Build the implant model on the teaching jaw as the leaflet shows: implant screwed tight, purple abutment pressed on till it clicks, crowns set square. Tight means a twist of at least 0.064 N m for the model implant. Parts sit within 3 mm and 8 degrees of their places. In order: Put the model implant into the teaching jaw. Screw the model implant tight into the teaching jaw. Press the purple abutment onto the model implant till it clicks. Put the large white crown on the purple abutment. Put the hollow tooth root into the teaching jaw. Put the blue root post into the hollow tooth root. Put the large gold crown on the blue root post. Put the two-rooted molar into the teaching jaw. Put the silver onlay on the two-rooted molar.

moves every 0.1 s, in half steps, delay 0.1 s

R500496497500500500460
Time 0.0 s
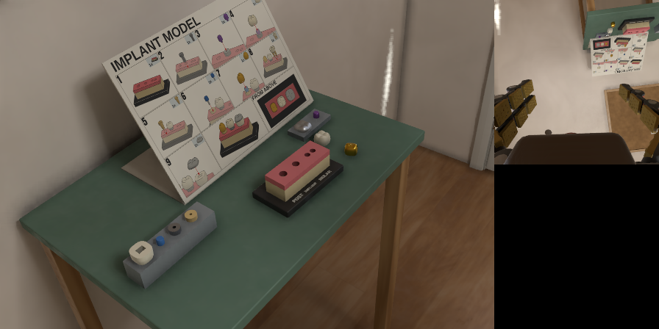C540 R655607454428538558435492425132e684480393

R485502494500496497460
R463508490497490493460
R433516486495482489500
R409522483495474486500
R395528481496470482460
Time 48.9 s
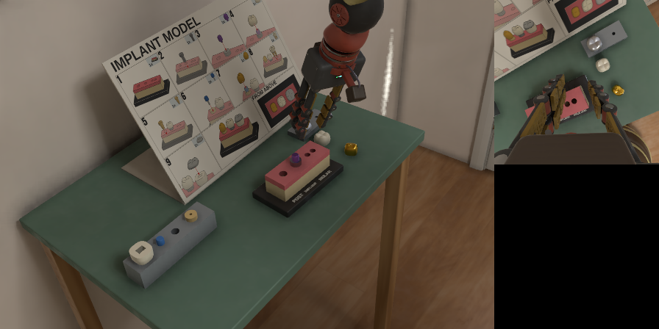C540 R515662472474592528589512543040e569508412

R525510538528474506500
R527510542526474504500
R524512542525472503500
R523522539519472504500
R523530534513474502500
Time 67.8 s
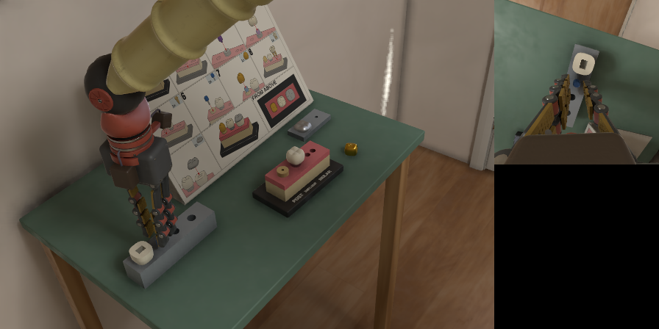C540 R445669412500600500407500538022e530542382

R504520501
R503514500
R506508499
hold
hold
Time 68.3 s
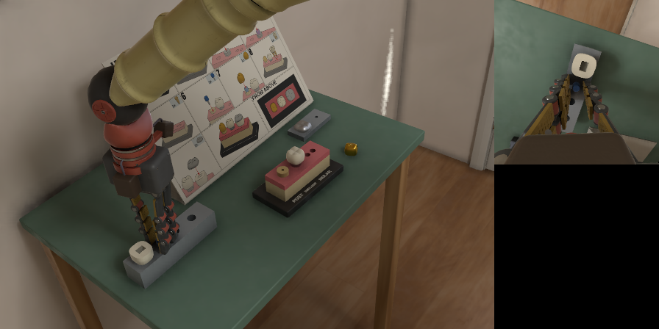C540 R445673413500600500407500538022e529546382

R503496500500500500487
R503496500
hold
hold
hold
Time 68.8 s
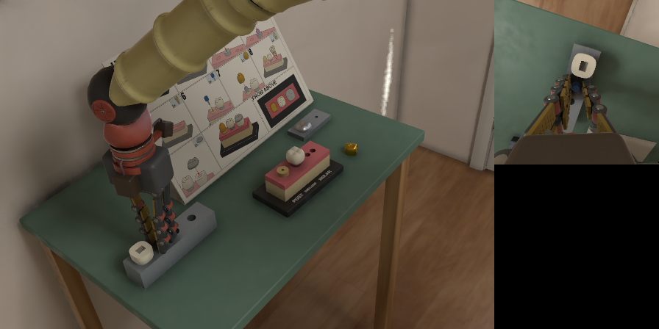C540 R445673413500600500407500538016e529547382

hold
R504492498
R504476498
R506458502
R524450515500508500500
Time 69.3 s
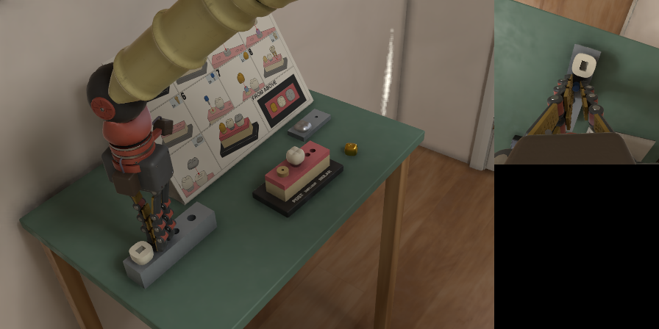C540 R445672412500600500407500538012e529545382

R549456528500518500500
R571468542500528500500
R581478552500534500500
R586486552500538500500
R584486551498538499500
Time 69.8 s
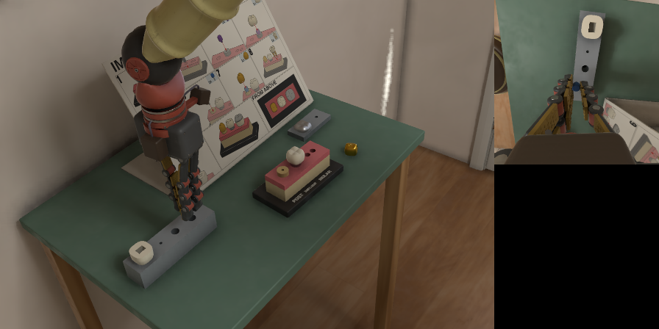C540 R460663422499600500417499557012e535529387

R582486550498536499500
R582486550500536500500
R582486550501536498500
R582486550500536497500
R580486550498536499500
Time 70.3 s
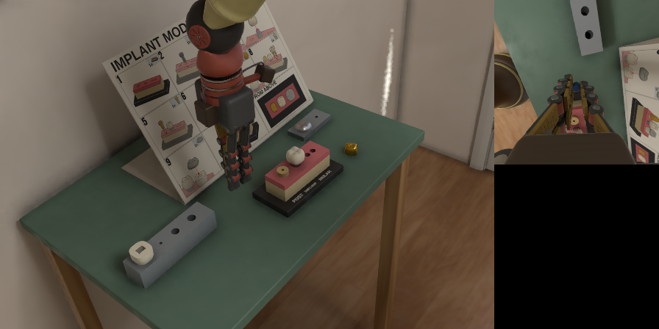C540 R480661436499600500440499580012e545518395

R578486549500536500500
R570488543501534498500
R559490535501528498500
R541500522501518498500
R523506512500510500500
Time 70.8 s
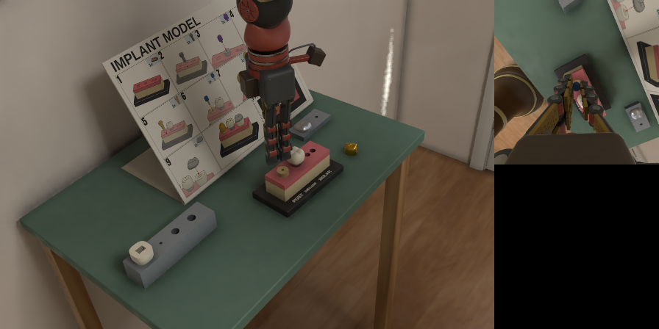C540 R497659447499600500466500594012e554512403

R511510505
R503506502
R503502500
hold
hold
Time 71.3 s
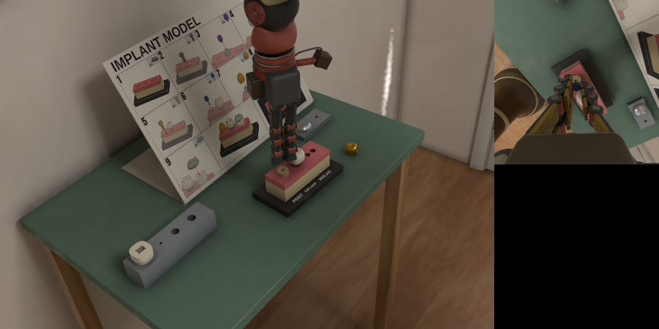C540 R499661448499600500469500595012e555513405

hold
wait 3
R503498500
R501498498
hold
hold
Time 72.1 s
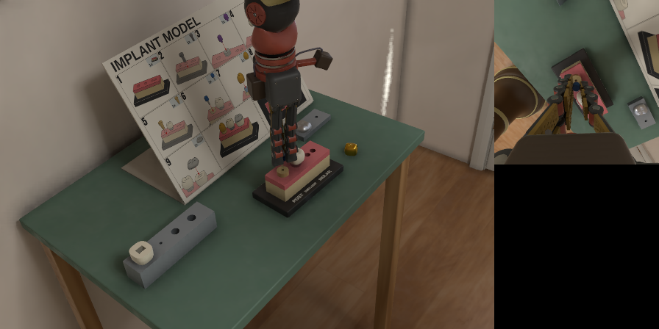C540 R499661448499600500469500595012e555513405

hold
R504502501
R504506501
R504510501
R502512501500500500500
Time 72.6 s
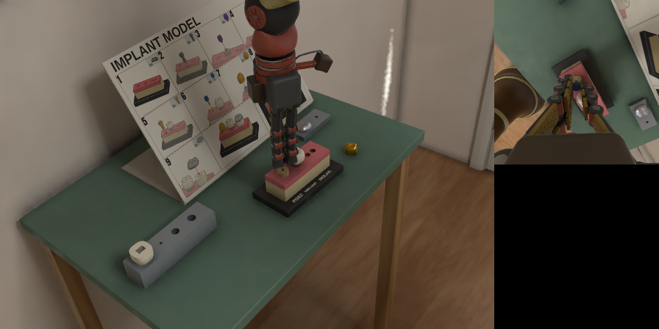C540 R499663448499600500469500595012e555514405

R503516500
R503518500
R503514500
R503508500
hold
